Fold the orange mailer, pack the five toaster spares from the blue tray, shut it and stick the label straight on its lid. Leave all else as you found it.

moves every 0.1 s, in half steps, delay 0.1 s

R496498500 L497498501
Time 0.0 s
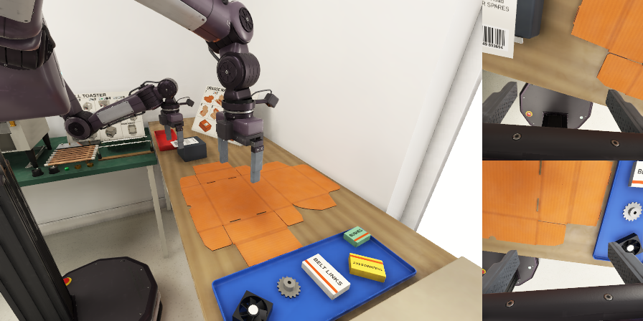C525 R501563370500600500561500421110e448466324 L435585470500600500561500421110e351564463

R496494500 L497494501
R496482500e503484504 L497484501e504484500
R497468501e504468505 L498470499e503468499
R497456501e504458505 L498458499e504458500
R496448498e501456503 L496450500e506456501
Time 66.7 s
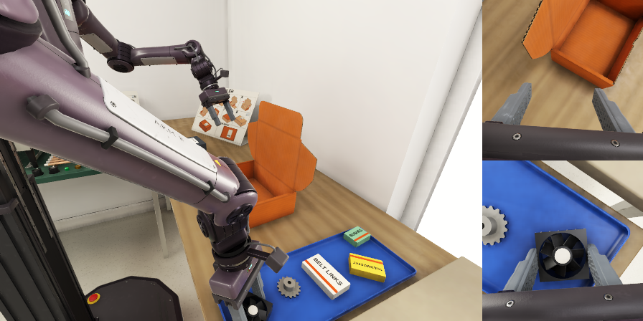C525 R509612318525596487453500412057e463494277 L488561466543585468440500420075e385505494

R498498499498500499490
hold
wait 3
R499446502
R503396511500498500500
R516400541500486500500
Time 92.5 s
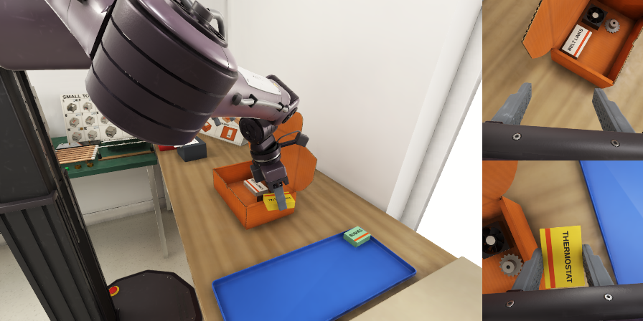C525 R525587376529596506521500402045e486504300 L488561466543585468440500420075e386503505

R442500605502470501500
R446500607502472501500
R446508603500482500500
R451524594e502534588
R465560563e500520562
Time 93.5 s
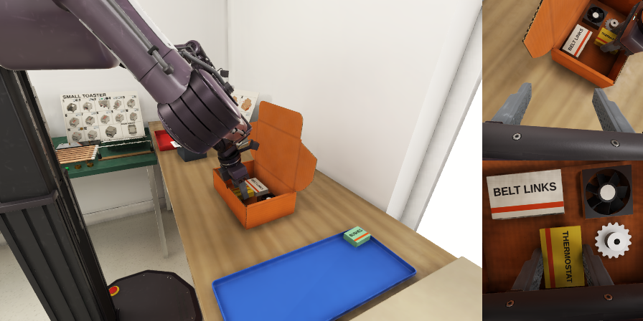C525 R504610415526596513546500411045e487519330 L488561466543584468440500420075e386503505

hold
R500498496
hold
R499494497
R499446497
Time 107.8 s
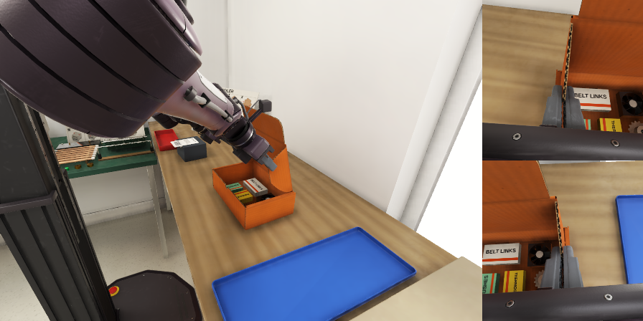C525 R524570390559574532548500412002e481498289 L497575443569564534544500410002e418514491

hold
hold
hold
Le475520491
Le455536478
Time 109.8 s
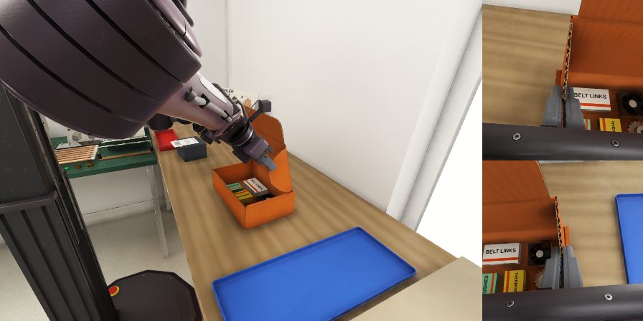C525 R524571390559574531547500412002e481498289 L497576443569564534544500410002e385535461

R473532495509510491500 L483532486510488469500
R468542492511510488500 L478542486513490464500
R469546490510504485500 L480546491517496461500
R474548488509500484500e490532522 L483548493518500462500
R480546491509500484521 L487546495518500467500
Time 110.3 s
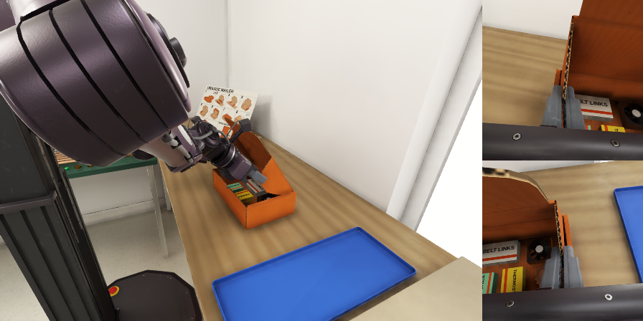C525 R516581387571561535542503409003e478506293 L492585440584528546549497413002e383536452

R487532495506500489500 L492534498513500477500
L496518500
hold
hold
hold
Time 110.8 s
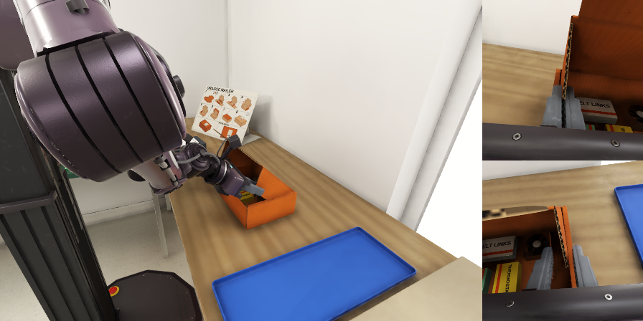C525 R515585386573557537542504410024e477509295 L491589439586516548549497413002e386537446

hold
R480484491
R452460476
R450444459493486496500
R469438449482462492529
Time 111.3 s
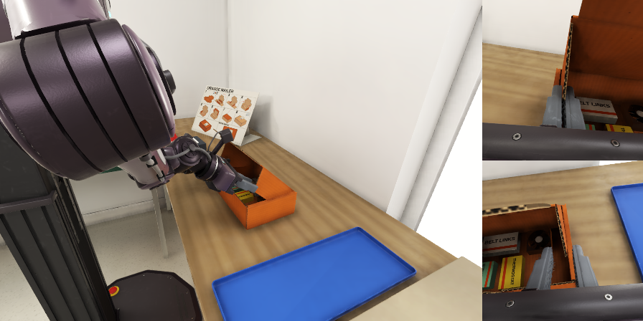C525 R509580383572558538544503410024e476507292 L491589439586516548549497413002e386537446

R488432450474442488500
R502424460469432485500
R506418481467426484500
R506414506467424486500
R502416526467424486500
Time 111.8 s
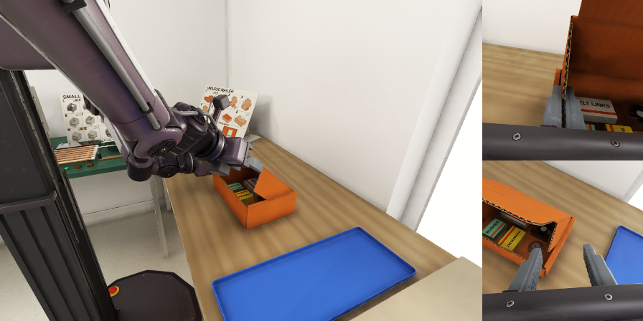C525 R508559373551563559584475452053e473472273 L491589439586516548549497413002e386537446

R497422539465424485500
R488444555464424487500
R476474573464426487500
R473492586470440488500
R473498590482460492500e589578571
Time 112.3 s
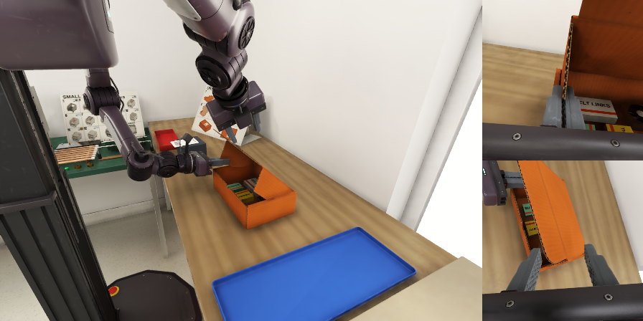C525 R504545388517578560587459527053e475467274 L491589439586516548549497413002e386537446

R472502592491480495500e579562580
R470502593
R471510587
R477524576
R485540553
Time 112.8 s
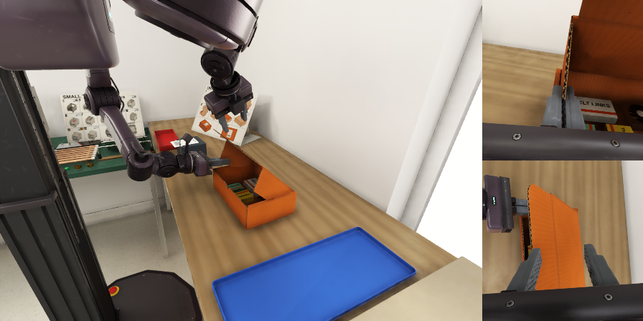C525 R497547412512581557581459541053e495485296 L491589439586516548549497413002e386537446

R495552522500500500500
R496556503
R489554494
R491556495
R501558498
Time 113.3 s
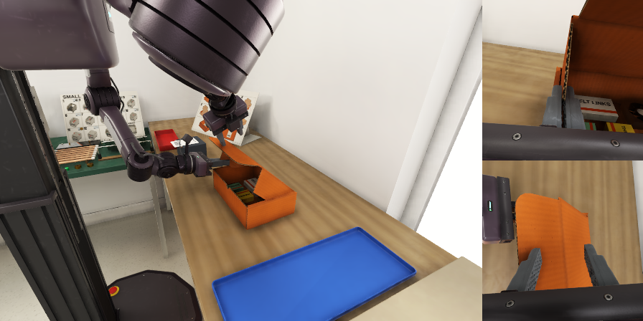C525 R495561417511581557582460541053e495493302 L491590439586517547549497413002e386537446

R513552505
R522546510e503512515
R527536513
R531526515499500497474
R526516512
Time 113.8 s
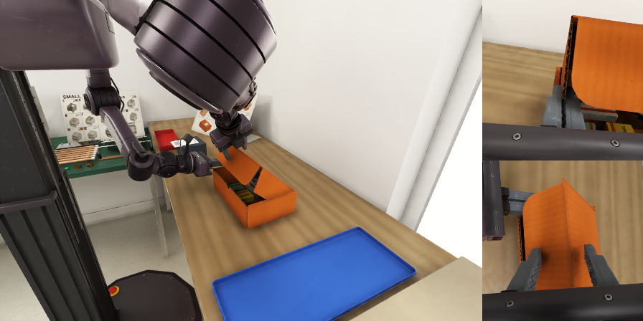C525 R499573419511581557582460542053e494498305 L491590439586517547549497413002e386537446

hold
hold
hold
R499500497500500500500
R497502496
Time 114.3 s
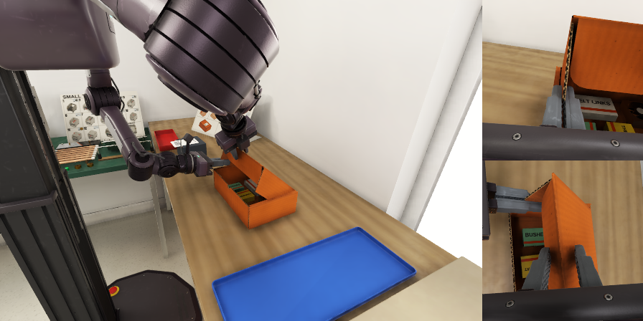C525 R502574420512581557581459541029e495499306 L491590439586517548549497413002e386537446

hold
hold
L497498501498500499514
L497498501498500499511
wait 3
L498500499
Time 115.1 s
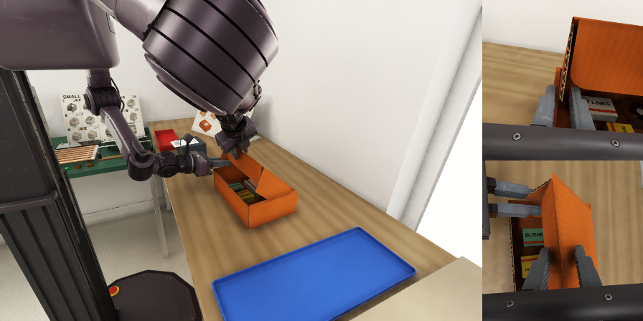C525 R502574420512581557581459541029e495499306 L491590439586517548549497413016e386537446

L491498495e489500494
L466494483e463496484
L437488470e438490475
L418484462e423484467
R496504498499500497500 L414480466500500500531e423480474
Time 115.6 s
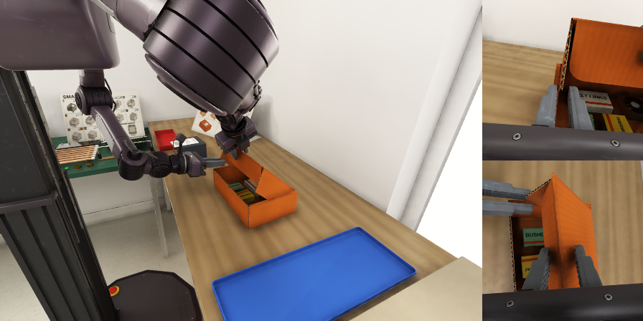C525 R502574420511581557581459542029e495499306 L482588434586518547549496413013e373535441

R491512495504500489500 L421476491e430476498
R483524493511500481500 L431472517504502502500e432472520
R480534491514500474500 L439476537516510509500e440472551
R480536491515500469500 L443482546527518517500
R484536491515500469500 L447486551534522521500
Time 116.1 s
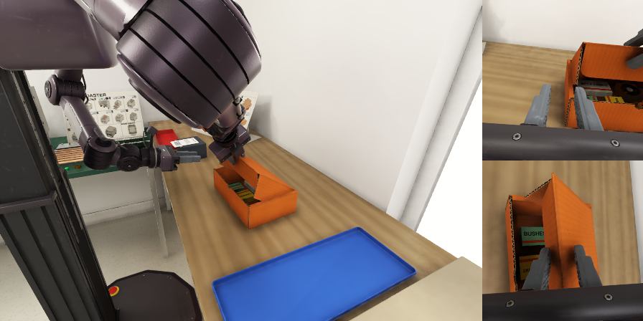C525 R499579419522574563575445538029e491501302 L464582435587519545546503411036e358529446

R486534492514502471500 L449488552538524523500
R489532494513502473500 L449490552538524523500
R491526495512500479517 L447490551537524525500
R493514496507500488500 L446490553538524526500
R497504496 L448488553538522523500
